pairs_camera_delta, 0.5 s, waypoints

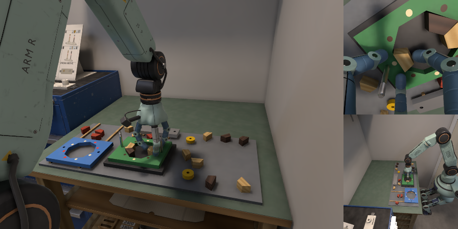R -55 100 677, 2 92 39, -24 -37 90, 41, tips 0 -30 146, 24 14 147, -24 14 146. Base. Camera 417, -4 -91 -41

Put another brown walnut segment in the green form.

position x=+42 y=-77 z=-15 grip=-9 thumb thumb_x=+0 thumb_y=+7 thumb_z=+1 index index_x=-4 index_y=-3 index_z=+0 middle middle_x=+4 middle_y=-2 middle_z=+1 | base forward=+0 left=+0 turn_left=+0.0
